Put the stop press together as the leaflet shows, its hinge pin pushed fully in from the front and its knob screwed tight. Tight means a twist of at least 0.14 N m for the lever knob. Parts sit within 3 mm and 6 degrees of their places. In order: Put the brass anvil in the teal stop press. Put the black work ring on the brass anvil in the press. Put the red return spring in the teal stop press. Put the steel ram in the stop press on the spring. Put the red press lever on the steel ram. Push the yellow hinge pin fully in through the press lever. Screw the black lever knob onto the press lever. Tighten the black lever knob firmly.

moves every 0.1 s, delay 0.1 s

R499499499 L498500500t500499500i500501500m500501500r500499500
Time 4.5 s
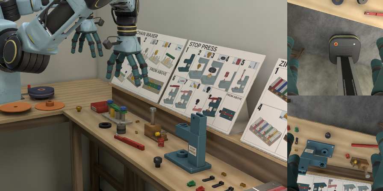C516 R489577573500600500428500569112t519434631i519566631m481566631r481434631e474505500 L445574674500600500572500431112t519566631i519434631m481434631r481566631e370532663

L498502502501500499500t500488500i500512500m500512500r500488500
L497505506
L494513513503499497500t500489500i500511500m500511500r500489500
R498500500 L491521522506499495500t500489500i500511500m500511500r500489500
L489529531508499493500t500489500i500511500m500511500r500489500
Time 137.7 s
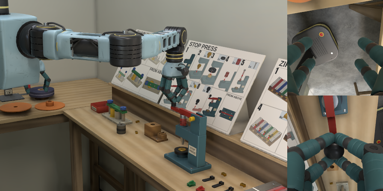C516 R529605614500600500405500467000t519493629i519505630m481505629r481492630e489551548 L381624713500600501592500539063t519539631i519461631m481461631r481540631e306557717

R499499499500573500500
R499499499500573500500
R499499499500573500500
R499499499500573500500
R499499499500573500500
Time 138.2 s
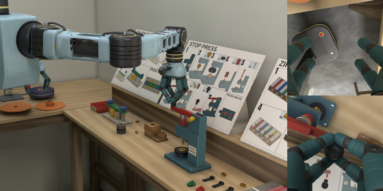C516 R529605614500600500423500564000t519493629i519505630m481505629r481492630e489551548 L381624713500600501592500539063t519539631i519461631m481461631r481540631e306557717

R499499499500573500500t499507497i500487493m500487493r500515492e501498500
R499499499500573500500t499500500i500497498m500497498r500506497 Le501503500
R499499499500561500500t499493502i500508501m500508501r500495500
R499500499500539500500t499491502i500511501m500512502r500491501
R499499499500506500500t499490502i500512501m500512502r500490501
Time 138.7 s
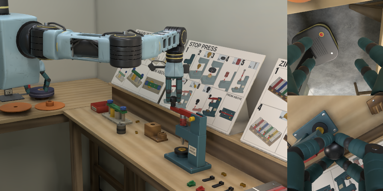C516 R529605614500600500510500600002t519490630i519508630m481508630r481491630e489551548 L382624713500600501592500539063t519539631i519461631m481461631r481540631e306557717

R499500499500472500500t500492501i500511501m500510501r500490501
R499499499500446500500t500497500i500504500m500503500r500496500e501497500
R499499499500433500500t500501500r500499500
R499499499500428500500i500498500r500502500
R499500500500427500500m500499500
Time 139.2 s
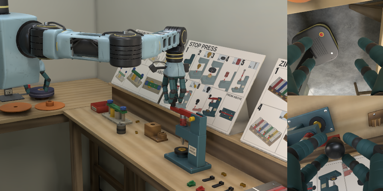C516 R529605614500600500462500592020t518482631i519519631m481518631r481481631e489551548 L381624713500600501592500539063t519539631i519461631m481461631r481540631e306557717

R499500500500427500500r500501500
R499499500500427500500
R499499499500427500500
R499499499500427500500
R499500499500427500500
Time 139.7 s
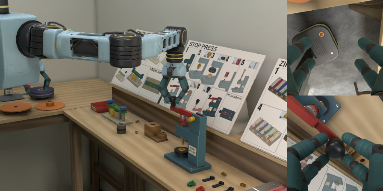C516 R529605614500600500401500514018t518483631i519517631m481517631r481483631e489551548 L381624713500600501592500539063t519539631i519461631m481461631r481540631e306557717

R499499500500427500500
R499499500500427500500e501497501 Le501500501
R499499500500428500500
R499499499500428500500
R499499499500427500500
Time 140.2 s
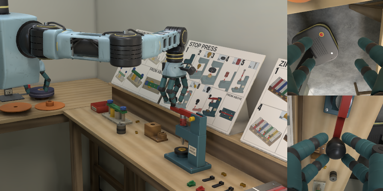C516 R529605614500600500436499423018t518483631i519517631m481517631r481483631e489551549 L381624713500600501592500539063t519539631i519461631m481461631r481540631e306557717

R499500499501427500500
R499500499501427500500
R499499499501427500500
R499499500500427500500
R499499500500427499500
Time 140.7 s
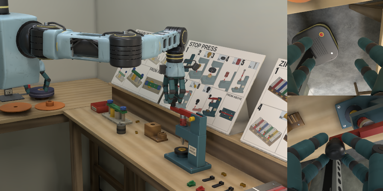C516 R529605614500600500533500406018t518483631i519517631m481517631r481483631e489551548 L381624713500600501592500539063t519539631i519461631m481461631r481540631e306557717

R499499500500427500500
R499499499500427500500
R499500499500427500500e500497501 Le501500501
R499500499500427500500
R499499499500428500500
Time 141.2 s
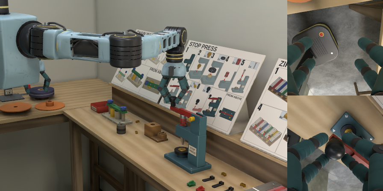C516 R529605614500600500598500480018t518483631i519517631m481517631r481483631e489551548 L381624713500600501592500539063t519539631i519461631m481461631r481540631e306557717

R499499500500428500500t500505500i500495500m500495500r500505500
R499499500500427500500
R499500500500439500500t500505500i500495500m500495500r500505500
R499499499500461500500t500505500i500495500m500495500r500505500
Rt500501500i500495500m500495500r500505500
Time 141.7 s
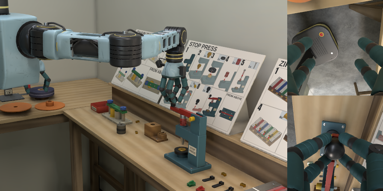C516 R529605614500600500572500569007t518488631i519512631m481512631r481487631e489551548 L381624713500600501592500539063t519539631i519461631m481461631r481540631e306557717

Rt500499500i500495500m500495500r500500499
Ri500495500m500501500r500499500
Rt500501499i500498499m500498499r500503499
Rt500507497i500492496m500491496r500511496
R499500499t500511496i500486493m500484493r500517493
Rt500511496i500484492m500483492r500518492
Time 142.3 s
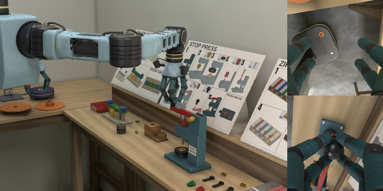C516 R529605614500600500566500576003t519489631i519508631m481509631r481489631e489551548 L381624713500600501592500539063t519539631i519461631m481461631r481540631e306557717

hold
R499499500500512500500t499507497i500488494m500489495r500512495
R499499500500534500500i500488494
R499499500500555500500
R499499499500567500500t499507497i500487494m500488494r500513494
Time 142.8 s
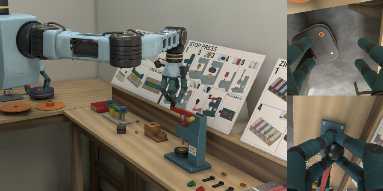C516 R529605614500600500574500567000t519493630i519507630m481506630r481492630e489551548 L381624713500600501592500539063t519539631i519461631m481461631r481540631e306557717

R499499499500571500500t499508496i500485492m500486492r500515492
R499499499500573500500t499510495i500483491m500484491r500517491e501498500
R499499500500573500500m500483491r500517491 Le501503500
R499499500500573499500
R498499500500573499500e501499500
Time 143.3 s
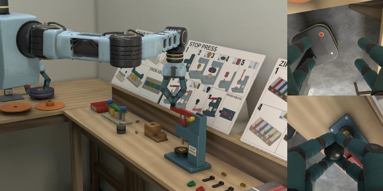C516 R529605614500600500597500476000t519493629i519506630m481506630r481493630e489551549 L382624713500600501592500539063t519539631i519461631m481461631r481540631e306557717

R498499500500573499500
R498499499500573500500
R499499499501573500500
R499499499500573500500
R499499500500573499500
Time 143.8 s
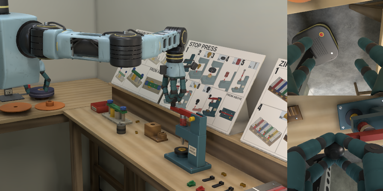C516 R529605614500600500530500405000t519493629i519506630m481505630r481493630e489551548 L381624713500600501592500539063t519539631i519461631m481461631r481540631e306557717

R499499500500573500500
R499499500500573500500
R499499499500573500500
R499499499500573500500e501497501 Le501500501
R499499499500573500500
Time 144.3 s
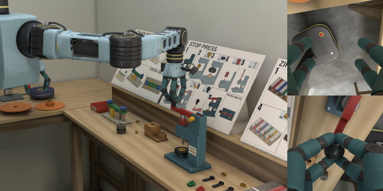C516 R529605614500600500434500425000t519493629i519506630m481505630r481493630e489551548 L381624713500600501592500539063t519539631i519461631m481461631r481540631e306557717

R499499499500573500500
R499500499500573500500
R499500499500573500500
R499500499500573500500
R499499499500573500500
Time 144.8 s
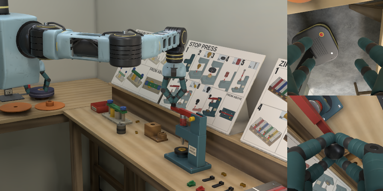C516 R529605614500600500402500518000t519493629i519506630m481505630r481493630e489551548 L381624713500600501592500539063t519539631i519461631m481461631r481540631e306557717

R499499499500573500500
R499499499500573500500
R499500499500573500500t499508497i500485492m500486493r500515493
R499500499500573500500t499501499i500495497m500496497r500505497e501497502 Le501500501
R499499499500561500500t499493501i500507500m500507500r500494500
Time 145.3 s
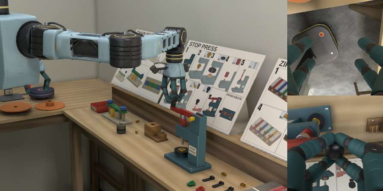C516 R529605614500600500465500594000t519493629i519506630m481506630r481493630e489551548 L381624713500600501592500539063t519539631i519461631m481461631r481540631e306557717

R500499499500539501500t499490501i500511501m500511501r500490501
R500499500501506501500t499489502i500512501m500512502r500489501
R499499500501471501500t499491502i500510501r500490502
R499499500501446500500t500497501i500503501m500503501r500496501
R499499499500433500500t500501500i500499500r500499500
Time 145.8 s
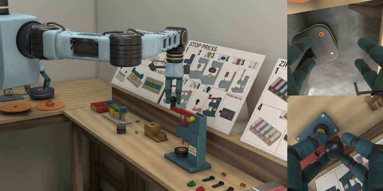C516 R529605614499600500507500600020t518482631i519518631m481517631r481483631e489551549 L381624713500600501592500539063t519539631i519461631m481461631r481540631e306557717

R499499499500429499500i500498500m500499500r500501500
R499500500500427500500
R499500500500427500500r500501500
R499500500500427500500
R499499499500427500500
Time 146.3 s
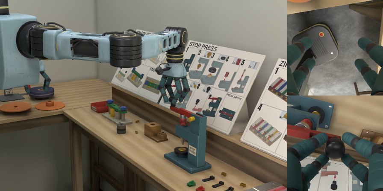C516 R529605614499600500421500561019t518482631i519517631m481517631r481482631e489551549 L381624713500600501592500539063t519539631i519461631m481461631r481540631e306557717

R499499499500427500500
R499499499501427500500e501498500
R499499499501427500500 Le501503500
R499499500501427499500
R499499500500427499500e501499500
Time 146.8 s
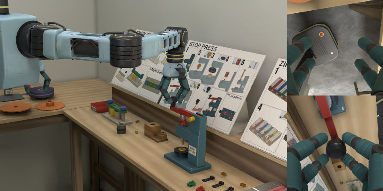C516 R529605614499600500407499464018t518483631i519517631m481517631r481483631e489551549 L381624713500600501592500539063t519539631i519461631m481461631r481540631e306557717

R499499500500427499500
R499499499500427500500
R499500499500427500500
R499500499501427500500
R499499499501428500500
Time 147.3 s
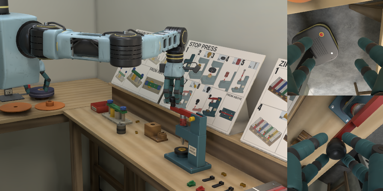C516 R529605614500600500483500401018t518483631i519517631m481517631r481483631e489551549 L381624713500600501592500539063t519539631i519461631m481461631r481540631e306557717

R499499499501428500500
R499499499500427500500
R499499500500427500500
R499500500500427500500e501497501 Le501500501
R499499500500427500500
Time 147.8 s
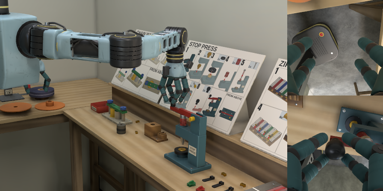C516 R529605614500600500576500434018t518483631i519517631m481517631r481483631e489551549 L381624713500600501592500539063t519539631i519461631m481461631r481540631e306557717

R499499499501427500500
R499499499501427500500
R499500499500427500500t500506500i500494500m500494500r500505500
R499500500500427500500
R499499500500440500500t500506500i500494500m500494500r500505500
